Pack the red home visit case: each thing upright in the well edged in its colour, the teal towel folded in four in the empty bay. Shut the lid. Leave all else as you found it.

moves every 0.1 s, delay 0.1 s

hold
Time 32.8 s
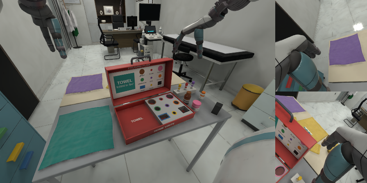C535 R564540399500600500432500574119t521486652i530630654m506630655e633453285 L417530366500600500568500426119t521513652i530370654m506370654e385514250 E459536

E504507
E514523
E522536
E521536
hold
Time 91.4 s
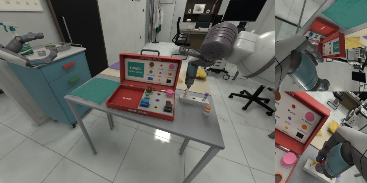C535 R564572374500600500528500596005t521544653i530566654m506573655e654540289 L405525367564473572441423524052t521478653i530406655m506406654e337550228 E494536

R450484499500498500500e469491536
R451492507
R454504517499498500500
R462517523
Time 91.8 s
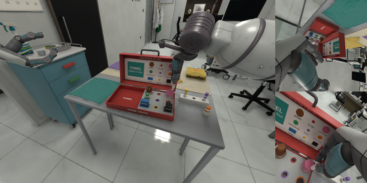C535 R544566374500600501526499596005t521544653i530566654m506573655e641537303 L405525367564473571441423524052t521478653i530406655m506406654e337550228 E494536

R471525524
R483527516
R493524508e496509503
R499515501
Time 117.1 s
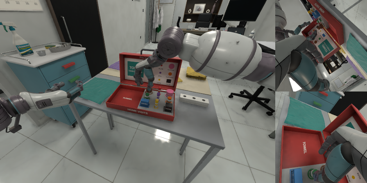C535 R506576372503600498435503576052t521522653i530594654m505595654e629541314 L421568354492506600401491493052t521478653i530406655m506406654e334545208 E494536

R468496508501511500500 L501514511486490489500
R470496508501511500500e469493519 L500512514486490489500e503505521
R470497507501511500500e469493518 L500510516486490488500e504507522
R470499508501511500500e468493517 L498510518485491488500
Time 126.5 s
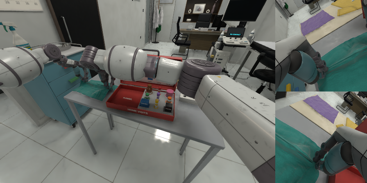C535 R450595400501600501528499596000t523547654i537560654m505559653e553544336 L404595418511599498458503409000t522450652i534441654m506438653e367547285 E494536

R505455517504497494500 L503453513505497496500e504484506
R506449520505497494500 L504448514505497495500e505484505
R506448521505497494500 L503447515506496495500e505483506
R507461519505497494500 L502464512504496496500e503487502
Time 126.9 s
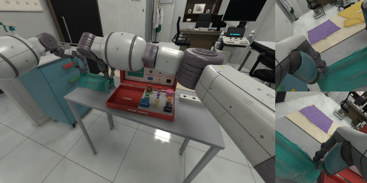C535 R452579407507600506525492597000t523547654i537560654m505559653e550534336 L405578423516599505462511408000t522450652i534441654m506438653e368541287 E494536

R505480514503496495500 L501486507503496497500e499496499
R502508504501496497500 L498514496500496499500
R498528494499497500500 L495531488499497501500
R495539481498498502500e509520502 L492538477498498502500
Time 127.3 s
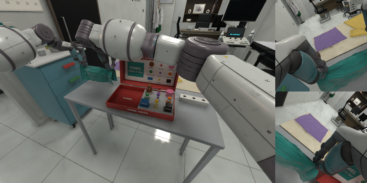C535 R454569413512599511519487597000t523547654i537560654m505559653e549528336 L406570426520598509467516407000t522450652i534441654m506438653e368538287 E494536

R493536471497499503500e511519501 L490535469497499502500
R492531466497499504500e510518501 L490530465497500502500
R491530463497499504500e510520500 L490530463497500503500
R491530464497500504500e507520500 L490531464497500503500
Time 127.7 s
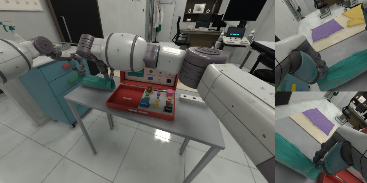C535 R451583402509599508518491598000t523547654i537560654m505559653e553536336 L403583415517598507469512406000t522450652i534441654m506438653e360543277 E494536

R491529466496500503500e506519499 L489529465496500503500
R492527467496500503500e505519499 L489528466496500502500
R492525467496500503500e503517499 L490525467497500502500
R493521470497500503500 L491523469497500502500
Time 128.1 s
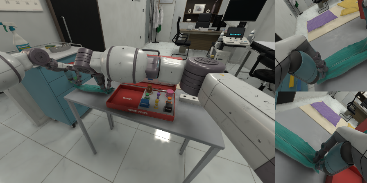C535 R448595388503600504518496598000t523547654i537560654m505559653e555544336 L399595401513599503469507405000t522450652i534441654m506438653e352545266 E494536

R494518475497500502500 L492519474497500502500
R496512484 L495513483
hold
hold
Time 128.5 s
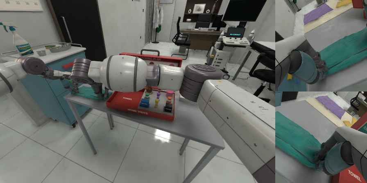C535 R445602378500600501518499598000t523547654i537560654m505559653e556550336 L397602391511599500469503405000t522450652i534441654m506438653e348547258 E494536

hold
hold
R500500500t501526490i491487494m501495497 Lt503478491i495513494m500505497
R500499500t500511495i493497498m500507500 L499502499t501493497i496502499m500494500
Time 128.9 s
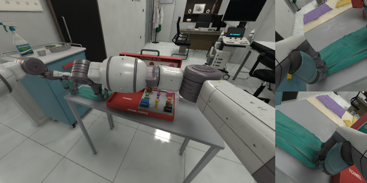C535 R445602378500600500518500598000t523548654i537560654m505559653e555550336 L397602391511599500469503405000t522450652i534441654m506438653e348547258 E494536

R500499499t499487499i495518501m500523502 L498501498t500516501i498482502m500481501
R501499498t500473500i499529500m500528502 L497501497t500528502i499468501m500475502
R499498495t501471501i498529500m501521501 L498500494t501529502i501467500m500480501
R498498494t500481501i499521499m501516500 L499500493t500517500i498474497m500484500
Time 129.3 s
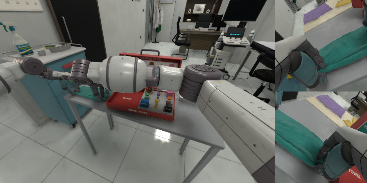C535 R445602377500600500518500598029t521533653i530582655m505583655e555550336 L396602390511599499469503405028t521467654i531419656m506418655e347547257 E494536

R497498493t500494500i500507499 L498498492i499491498
R498498493m500506500 L498498493i499499500
R498498493 L498498493
R498497493 L498498493t500501500i500502501
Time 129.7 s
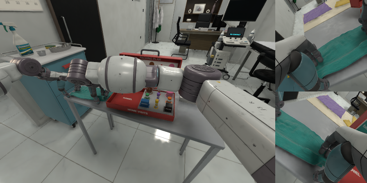C535 R444601374500600500518500598053t521521653i530594654m506594655e555550336 L396601387511599499469503405052t521478653i530404654m506406654e346547255 E494536

R498492493e498493501 L498493493
R498485494e499490501 L498486494e497492495
R499477496e500487501 L499476496e498489497
R499473498e500486501 L500472498e499488499
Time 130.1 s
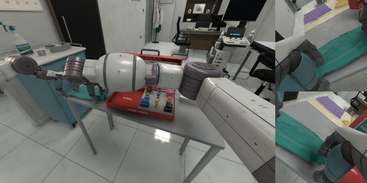C535 R444597371500600500518499598053t521521653i530594654m506594655e555547336 L395597384511599499469503405052t521478653i530406655m506406654e345545252 E494536

R500480499 L501481499
L500492499
hold
hold
